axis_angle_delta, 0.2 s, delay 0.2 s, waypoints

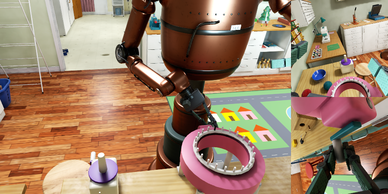R 295 3 916, 44 57 -69, 4 -78 -62, 19. L 516 50 1320, -8 -99 -14, -90 14 -41, 138. Camera 1007 -358 1557, -83 7 -55, 8 100 1

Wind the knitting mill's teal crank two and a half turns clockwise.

right position: 0.1 -1.5 5.1; rotation: -0.74 -0.49 -0.45 0.7; gripper: 0.0
left position: 0.0 0.0 0.0
